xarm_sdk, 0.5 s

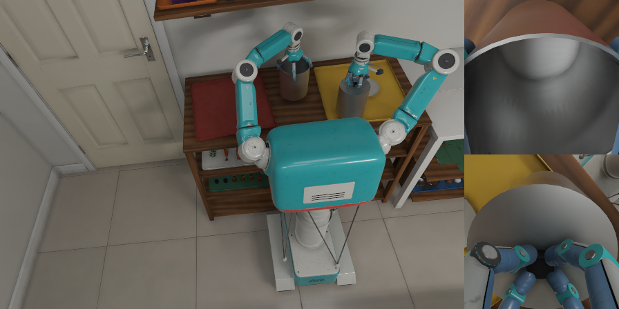R 359 -216 204, 0 -1 -100, 1 100 -1, 16, tips 0 -14 121, 13 0 120, 0 15 121, -16 0 122. L 547 20 181, 12 -10 -99, 18 98 -8, 126, tips 0 75 120, 74 0 121, 0 -78 119, -80 0 119. Base. Camera -740 289 1267, 60 5 -80, -6 -99 -11
right.set_servo_cartesian([359.0, -216.0, 203.6, -179.4, 0.1, 179.5])
right.set_gripper_position(106)
right.move_thumb(0.0, -14.4, 121.1)
right.move_index(12.9, 0.0, 120.1)
right.move_middle(0.0, 14.7, 121.1)
right.move_ring(-16.4, 0.0, 121.5)
left.set_servo_cartesian([546.7, 19.6, 180.5, -175.3, 7.8, 170.5])
left.set_gripper_position(850)
left.move_thumb(0.0, 75.0, 120.3)
left.move_index(73.6, 0.0, 120.6)
left.move_middle(0.0, -77.8, 119.5)
left.move_ring(-79.5, 0.0, 118.7)
base.move(0.0, 0.0, 0.0)

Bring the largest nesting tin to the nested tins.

right.set_servo_cartesian([359.0, -215.8, 206.6, -179.3, 0.2, 179.5])
right.set_gripper_position(6)
right.move_thumb(0.0, 13.6, 99.2)
right.move_index(-22.1, 0.0, 88.1)
right.move_middle(0.0, -23.2, 86.2)
right.move_ring(22.6, 0.0, 86.4)
left.set_servo_cartesian([430.6, 19.0, 182.2, -175.2, 7.6, 170.5])
left.set_gripper_position(837)
left.move_thumb(-1.0, 46.1, 126.2)
left.move_index(29.1, -2.0, 125.6)
left.move_middle(-4.5, -24.3, 124.5)
left.move_ring(-25.0, -2.0, 124.2)
base.move(0.1, 0.0, 0.0)
